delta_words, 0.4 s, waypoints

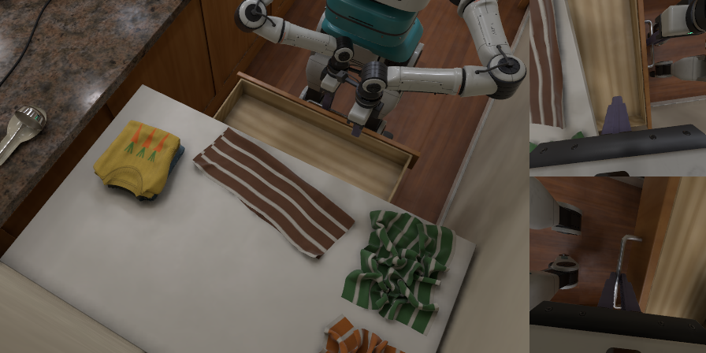R 208 1398 943, -10 98 -18, -47 -21 -86, 12. L 266 1211 735, 0 100 0, 49 0 87, 0. Base. Camera 2121, 0 90 44, 100 0 0

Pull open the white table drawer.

R right 6 up 1 away 11 tipaway 2 tipright 2 close 12 L right 0 tipaway 0 B500500500
